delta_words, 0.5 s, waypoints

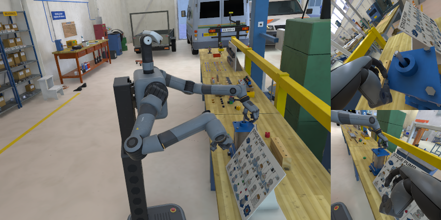R 213 651 1044, -22 91 35, 84 -1 55, 11, tips 17 28 107, 26 65 108, 6 44 75, -13 40 67. L 506 711 1435, 3 100 -4, -59 5 81, 8, tips 17 -28 107, 25 -61 108, 6 -44 74, -13 -41 66. Base. Camera 933, -3 38 92, 100 7 0

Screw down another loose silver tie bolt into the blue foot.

R right 0 open 1t501500500i500500500m500500500r500500500 L up 1 ccw 47 tipright 1 close 6t500495501i499505501m500500501r500500501
